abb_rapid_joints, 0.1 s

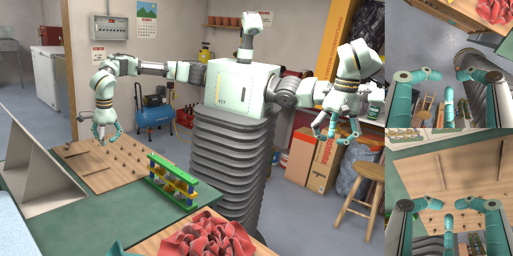R joints 96 55 -100 98 -119 102 -25, 502 -332 936, 0 0 -100, -81 -59 0, 26, tips 0 -21 132, 18 10 133, -18 11 133. L joints 148 78 -120 118 -121 140 -63, 323 421 1118, 0 0 -100, 64 -77 0, 31, tips 0 23 132, 20 -12 133, -20 -12 133. Torso joints 353. Base. Camera 1163 463 1410, -80 -49 -36, -54 84 8
T_ROB_R: MoveAbsJ [96.2,54.8,-99.8,97.9,-118.9,102.1,-25.3], vmax, fine, tool0;
T_ROB_R: g_MoveTo 25.6;
T_ROB_R: Set_thumb [0.0,-20.7,132.4];
T_ROB_R: Set_index [18.0,10.2,132.6];
T_ROB_R: Set_middle [-18.1,10.6,132.7];
T_ROB_L: MoveAbsJ [148.4,78.1,-119.9,118.4,-121.0,140.0,-63.2], vmax, fine, tool0;
T_ROB_L: g_MoveTo 30.6;
T_ROB_L: Set_thumb [0.0,23.2,132.4];
T_ROB_L: Set_index [20.3,-11.6,133.1];
T_ROB_L: Set_middle [-20.3,-11.6,133.1];
Set_torso [353.3];
Set_base [0.0,0.0,0.0];

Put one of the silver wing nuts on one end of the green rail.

T_ROB_R: MoveAbsJ [95.1,59.7,-101.1,91.5,-118.3,100.0,-33.6], vmax, fine, tool0;
T_ROB_R: g_MoveTo 26.1;
T_ROB_R: Set_thumb [0.0,-21.4,133.2];
T_ROB_R: Set_index [17.7,10.6,132.8];
T_ROB_R: Set_middle [-18.3,10.8,132.8];
T_ROB_L: MoveAbsJ [148.4,78.1,-119.9,118.4,-121.0,139.9,-63.2], vmax, fine, tool0;
T_ROB_L: g_MoveTo 30.8;
T_ROB_L: Set_thumb [0.0,23.0,132.3];
T_ROB_L: Set_middle [-20.3,-11.6,133.2];
Set_base [0.0,0.1,0.0];
